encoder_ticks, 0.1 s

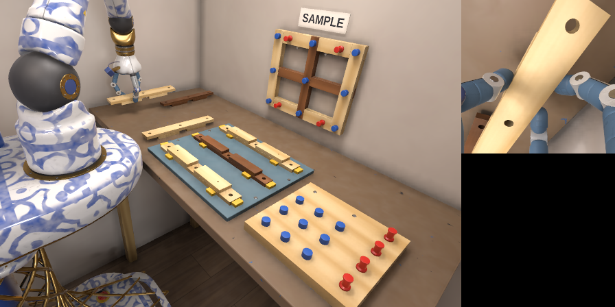R joints -35 30 18 107 -12 38 -30, 361 361 913, 4 9 -100, 0 100 9, 39, tips 0 -34 147, 20 13 145, -20 13 145. Torso joints 538. Base. Camera -25 -615 1276, 58 63 -51, 76 -65 6
1648,2395,2252,3269,1907,2486,1702,39,0,-34,147,20,13,145,-20,13,145,538,0,0,2048

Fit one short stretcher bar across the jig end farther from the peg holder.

1717,2347,2259,3350,1919,2464,1642,23,0,-18,141,20,3,143,-20,3,143,538,0,0,2048
